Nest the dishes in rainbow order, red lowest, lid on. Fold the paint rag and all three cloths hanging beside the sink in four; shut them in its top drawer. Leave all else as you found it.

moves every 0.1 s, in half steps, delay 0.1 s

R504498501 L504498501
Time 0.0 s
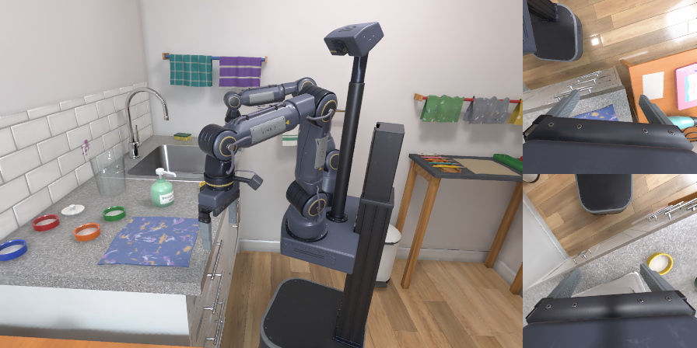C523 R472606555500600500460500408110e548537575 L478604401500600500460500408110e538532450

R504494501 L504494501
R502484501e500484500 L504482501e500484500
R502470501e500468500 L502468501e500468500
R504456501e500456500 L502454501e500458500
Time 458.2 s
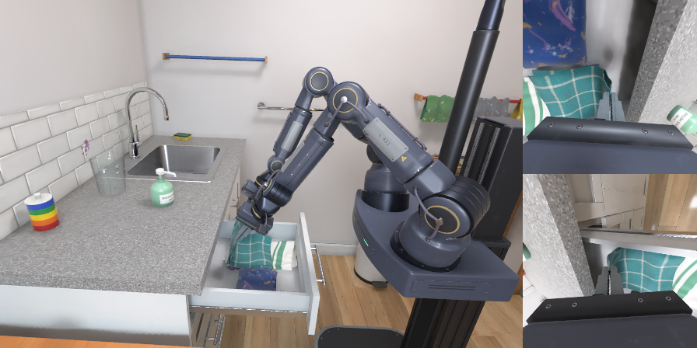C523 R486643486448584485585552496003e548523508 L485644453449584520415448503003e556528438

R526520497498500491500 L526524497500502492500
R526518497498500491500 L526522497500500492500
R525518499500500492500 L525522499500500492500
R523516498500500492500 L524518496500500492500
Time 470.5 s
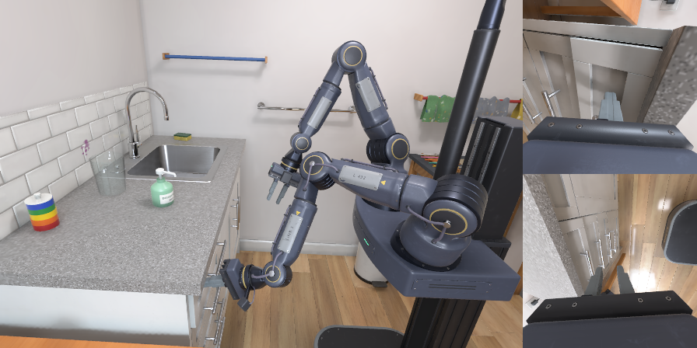C523 R514625485462591484593538496026e572503506 L461660419409535521464407502000e544578446

L492498500
L494498498
L494498498
L492498500499500502500
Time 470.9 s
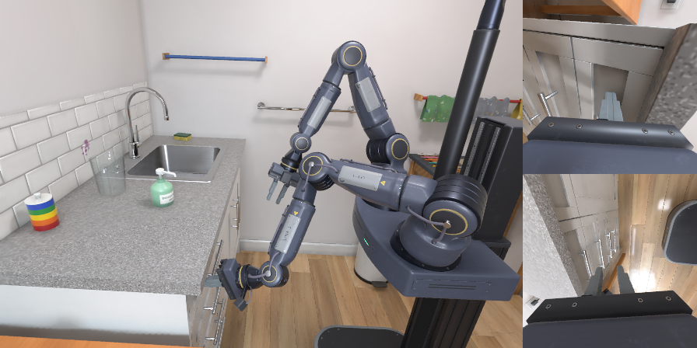C523 R514625485462591484593537496026e572503506 L459660420409535521464407502000e544579445

hold
hold
hold
R502500499500500500505 L509496498
R502500499500500500509 L518494497500500500510
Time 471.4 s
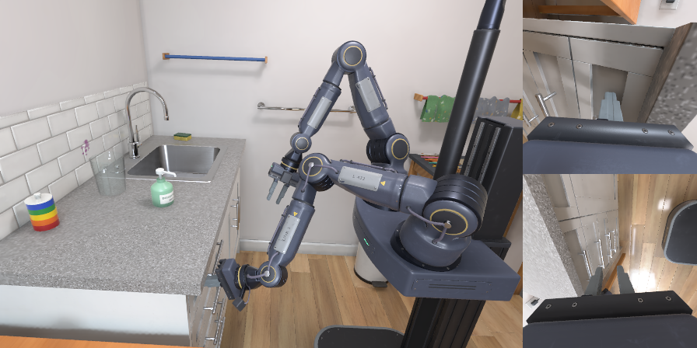C523 R514625485462591484593538496026e572503506 L458660420409534521465406502000e543579445

R502498499 L532492497501500498507
R502498499500500500513 L545488496501500498508
L553486496501500498500
R502498499500500500505 L555486495501500496505
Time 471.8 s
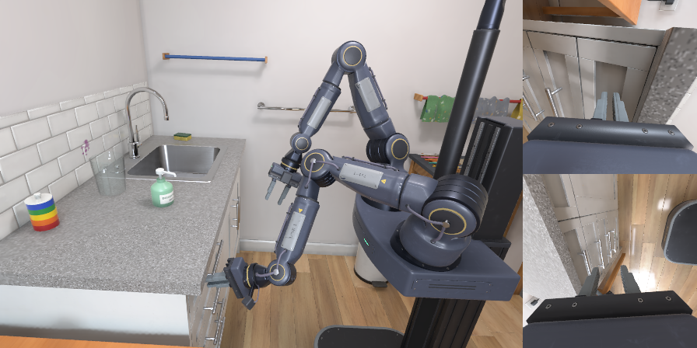C523 R514625485462591484593537496039e572503506 L465658419409536521464407502010e545577447

L555482495500500494500
R501498498500500500504 L557476496499500489520
L564468495499500481500
R502498501500500500505 L571460493499500475515
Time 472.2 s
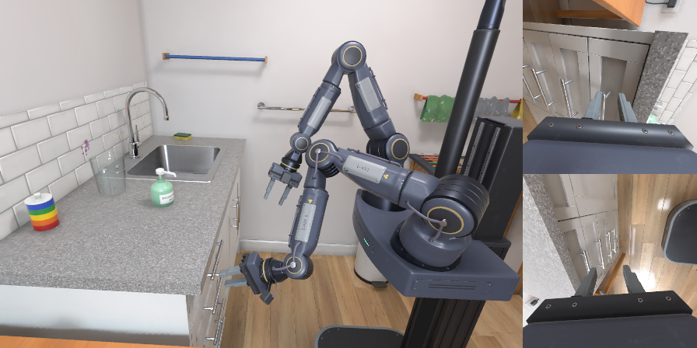C523 R514625485463591484593537496048e572503506 L478654418412542521458409502030e548571451

L573454494499500473500e529412506
R502498499502500501504 L573448494498500470511
L566444494499500468500
R501498498500500500504 L560440494499500468508
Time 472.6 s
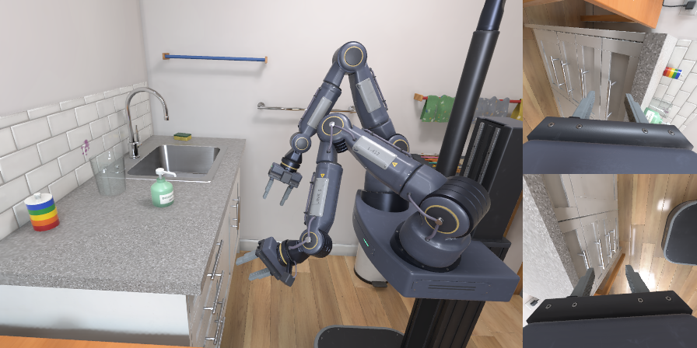C523 R514625485463591484593537496057e572503506 L493644417422559520440420503054e555552452

L555438495499500468500
R502498499499500502505 L551440496498500470506
R502498499 L543446496499500475500e547396438
R502498499500500500504 L533458495499500481500e539420443
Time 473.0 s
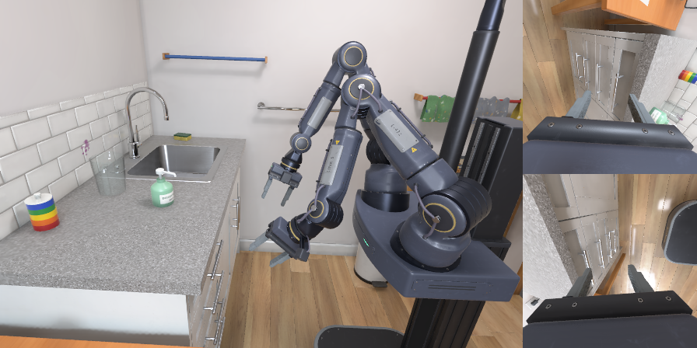C523 R514625485462591484593538496066e572503506 L503633417435574520425433503068e564525442

L524468496498500487500e531440449
L518478497498500491500e522462460
Le510482480
L502496499501500498500
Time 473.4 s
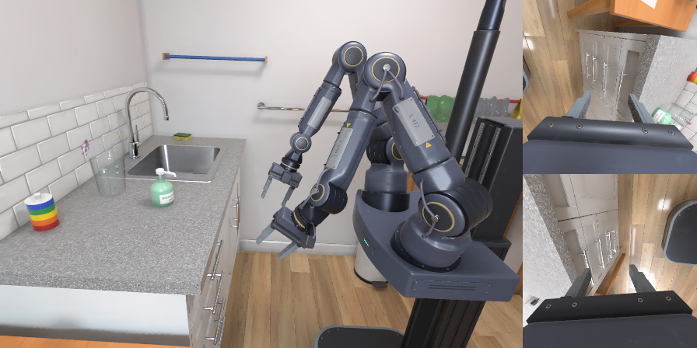C523 R514625485462591484593537496070e572503506 L509626417444580520419442504068e572512432

hold
hold
hold
hold
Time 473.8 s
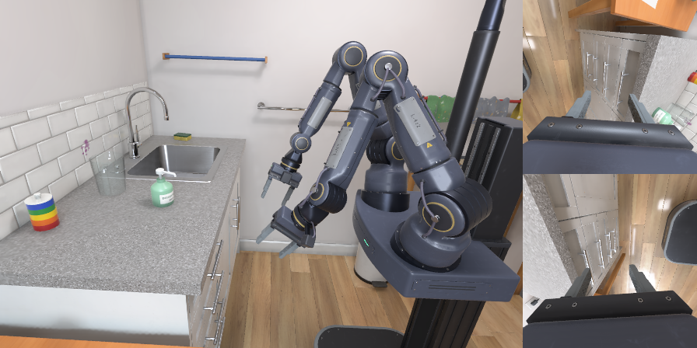C523 R514625485462591484593537496070e572503506 L509625416444581520418443504068e572511431

hold
hold
hold
hold
